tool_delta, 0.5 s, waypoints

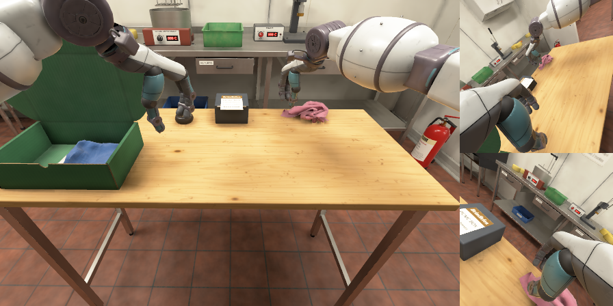R 217 345 788, -1 100 0, -21 0 98, 37, tips 21 29 153, 30 86 155, 6 87 155. L -132 247 462, 0 100 0, -57 1 -82, 56, tips 22 -20 153, 30 -96 155, 6 -96 154. Base. Head 0 37. Camera 414, 0 60 80, 100 0 0

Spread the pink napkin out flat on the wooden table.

R503510549500500485499t500500501i500500500m500500500 L500500500t500500500i500500500m500500500 B500500500
